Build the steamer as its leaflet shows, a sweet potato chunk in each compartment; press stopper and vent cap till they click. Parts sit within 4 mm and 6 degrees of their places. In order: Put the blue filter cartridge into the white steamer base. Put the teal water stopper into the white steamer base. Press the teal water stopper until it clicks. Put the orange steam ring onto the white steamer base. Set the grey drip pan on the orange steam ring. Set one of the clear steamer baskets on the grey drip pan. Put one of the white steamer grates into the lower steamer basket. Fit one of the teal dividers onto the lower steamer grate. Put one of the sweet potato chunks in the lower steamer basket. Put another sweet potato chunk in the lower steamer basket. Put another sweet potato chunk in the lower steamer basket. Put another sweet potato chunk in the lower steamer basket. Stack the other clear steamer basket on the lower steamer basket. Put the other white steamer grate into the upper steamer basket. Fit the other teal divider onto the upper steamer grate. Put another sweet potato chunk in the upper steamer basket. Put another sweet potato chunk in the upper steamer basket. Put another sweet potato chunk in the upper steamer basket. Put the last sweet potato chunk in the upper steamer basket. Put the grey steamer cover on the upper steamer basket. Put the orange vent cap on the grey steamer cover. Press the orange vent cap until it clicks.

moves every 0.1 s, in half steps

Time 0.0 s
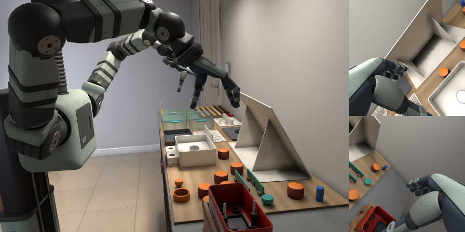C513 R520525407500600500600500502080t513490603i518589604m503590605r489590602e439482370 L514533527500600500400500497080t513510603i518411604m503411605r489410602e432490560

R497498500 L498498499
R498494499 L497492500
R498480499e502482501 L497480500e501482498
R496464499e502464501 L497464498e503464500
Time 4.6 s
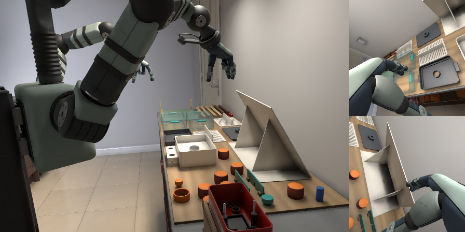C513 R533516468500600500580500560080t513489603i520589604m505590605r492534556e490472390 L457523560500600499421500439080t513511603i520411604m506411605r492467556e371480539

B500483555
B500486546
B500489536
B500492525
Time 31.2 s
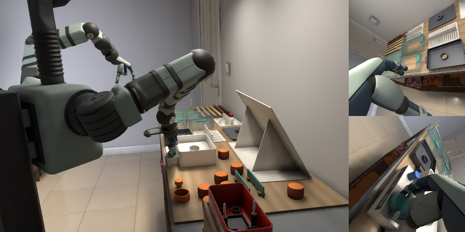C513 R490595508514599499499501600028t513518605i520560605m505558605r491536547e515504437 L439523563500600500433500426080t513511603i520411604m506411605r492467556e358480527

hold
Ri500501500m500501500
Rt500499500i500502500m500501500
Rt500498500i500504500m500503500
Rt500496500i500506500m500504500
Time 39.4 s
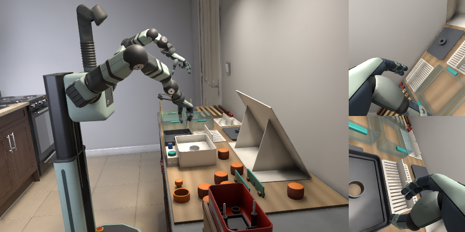C513 R507577571499600499574501568039t512514605i520565605m505565605r491533555e461497498 L507524640500600499400500500080t513511603i520411604m506411605r492467556e426479675

B509528477
B507523482
B505518486
B503511490
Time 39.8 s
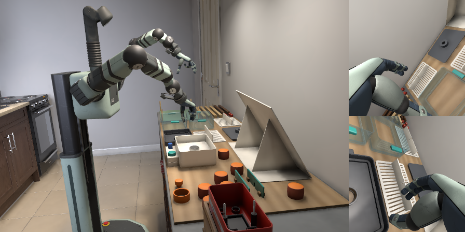C513 R510577574499600499578501563039t512514605i520565605m505565605r491533555e460497504 L515524643500600500400500506080t513511603i520411604m506411605r492467556e436479683

B502506495
hold
hold
hold
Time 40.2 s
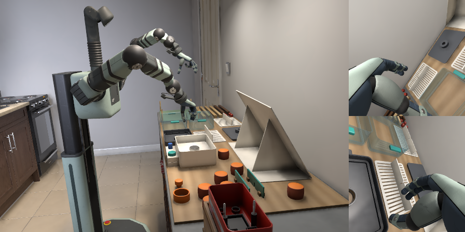C513 R510577574499600499578501562039t512514605i520565605m505565605r491533555e459497505 L515523643500600500400500507080t513511603i520411604m506411605r492467556e437479684

hold
hold
R495500472500506500500t500496500i500503500m500504500
R491502440500514500500t500493500i500507500m500507500 L497498498
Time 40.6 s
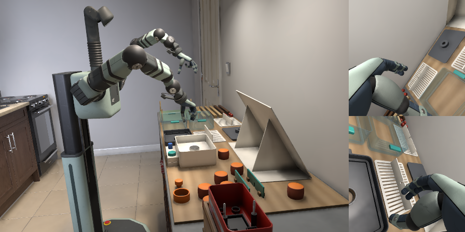C513 R510577572499600499579501561041t512513605i520566605m505566605r491533555e459497503 L516524644500600499400500507080t513511603i520411604m506411605r492467556e437480684

R489502416500518500500t500490500i500509500m500510500
R488504403500522500500t500491500i500509500m500509500
R488506400500524500500
R488506400500524500500e455516436
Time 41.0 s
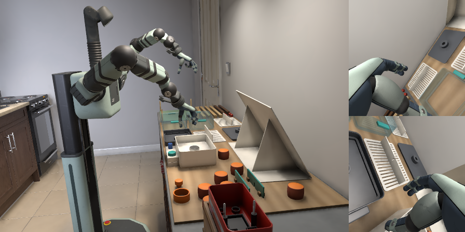C513 R508578552499600500588501547062t512502605i520577605m505577605r491533555e450497490 L515523643500600500400500507080t513511603i520411604m506411605r492467556e437480684

R488506400500522500500
R489506399500522500500
R489504399498524499500
R488504400498524499500
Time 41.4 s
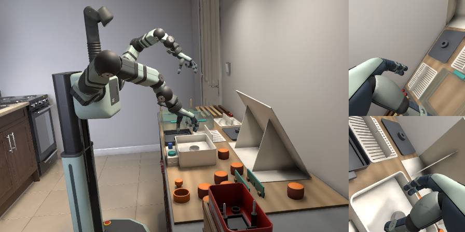C513 R507579530500600500595500531063t512501605i520577605m505577605r491533555e439501477 L515523643500600500400500507080t513511603i520411604m506411605r492467556e437480684

R488504400500524500500
R488504400499524502500
R488506400499524502500e451530465
R489506399498524499500e450534467
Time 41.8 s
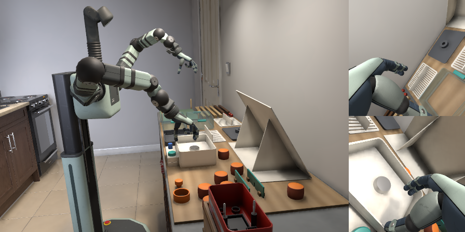C513 R504581507499600500599501513063t512501605i520577605m505577605r491533555e426507467 L515523643500600500400500507080t513511603i520411604m506411605r492467556e437480684

R489508401498522499500e455532473
R489512401500522500500
R488516403499524502500
R488518403497524500500
